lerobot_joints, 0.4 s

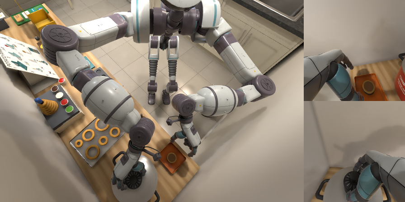R joints -32 142 57 97 -119 71 -43, 914 -224 1030, 43 20 -88, 48 -88 3, 68, tips 21 13 153, 30 102 155, 5 101 155. L joints 111 30 -78 111 41 -105 127, 780 15 973, 30 -26 -92, -65 -76 0, 60, tips 21 -3 153, 22 -113 155, 9 -54 93. Torso joints 369. Base. Camera 872 -159 1736, -43 3 -90, 3 100 2
{"right_j1.pos": -31.8, "right_j2.pos": 142.2, "right_j3.pos": 57.4, "right_j4.pos": 96.6, "right_j5.pos": -119.5, "right_j6.pos": 71.4, "right_j7.pos": -43.5, "right_grip.pos": 57, "right_thumb_x.pos": 21.1, "right_thumb_y.pos": 12.6, "right_thumb_z.pos": 153.2, "right_index_x.pos": 29.5, "right_index_y.pos": 101.8, "right_index_z.pos": 154.9, "right_middle_x.pos": 4.7, "right_middle_y.pos": 100.9, "right_middle_z.pos": 154.8, "left_j1.pos": 111.3, "left_j2.pos": 30.1, "left_j3.pos": -77.9, "left_j4.pos": 111.2, "left_j5.pos": 40.6, "left_j6.pos": -104.5, "left_j7.pos": 127.2, "left_grip.pos": 51, "left_thumb_x.pos": 21.2, "left_thumb_y.pos": -2.9, "left_thumb_z.pos": 153.4, "left_index_x.pos": 21.5, "left_index_y.pos": -112.8, "left_index_z.pos": 155.0, "left_middle_x.pos": 8.6, "left_middle_y.pos": -54.0, "left_middle_z.pos": 92.8, "t1.pos": 369.3, "forward.pos": 0.0, "left.pos": 0.0, "turn_left.pos": 0.0}

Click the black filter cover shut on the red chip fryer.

{"right_j1.pos": -31.4, "right_j2.pos": 141.4, "right_j3.pos": 58.2, "right_j4.pos": 97.3, "right_j5.pos": -119.4, "right_j6.pos": 72.2, "right_j7.pos": -44.2, "right_grip.pos": 65, "right_thumb_x.pos": 21.4, "right_thumb_y.pos": 7.3, "right_thumb_z.pos": 153.0, "right_index_x.pos": 29.5, "right_index_y.pos": 108.1, "right_index_z.pos": 154.8, "right_middle_x.pos": 5.2, "right_middle_y.pos": 107.2, "right_middle_z.pos": 154.7, "left_j1.pos": 111.2, "left_j2.pos": 30.1, "left_j3.pos": -77.9, "left_j4.pos": 111.2, "left_j5.pos": 40.5, "left_j6.pos": -104.5, "left_j7.pos": 127.3, "left_grip.pos": 50, "left_thumb_x.pos": 21.2, "left_thumb_y.pos": -3.0, "left_thumb_z.pos": 153.4, "left_index_x.pos": 21.5, "left_index_y.pos": -112.6, "left_index_z.pos": 154.9, "left_middle_x.pos": 8.6, "left_middle_y.pos": -54.1, "left_middle_z.pos": 92.5, "t1.pos": 370.4, "forward.pos": -0.1, "left.pos": 0.0, "turn_left.pos": 0.0}
